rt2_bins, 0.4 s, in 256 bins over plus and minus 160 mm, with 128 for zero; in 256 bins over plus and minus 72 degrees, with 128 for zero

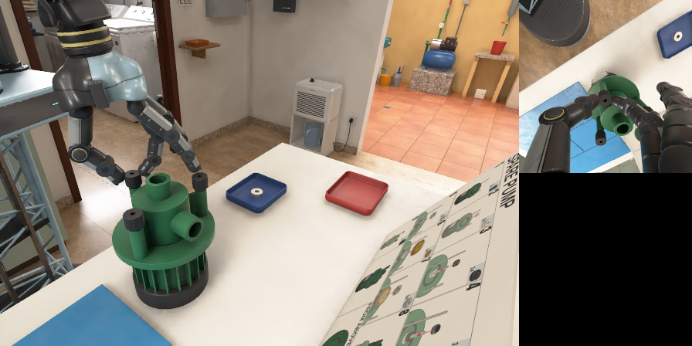R 557 -64 210, 8 8 -99, 74 66 11, 19, tips 0 -22 176, 30 95 176, 0 19 178, -30 95 177. Base. Camera 897 -411 467, -29 81 -51, 94 35 3

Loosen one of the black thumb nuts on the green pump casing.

0 128 129 128 124 132 198 249 128 128 128 128 128 128 128 128 128 128 128 128 128 128 128
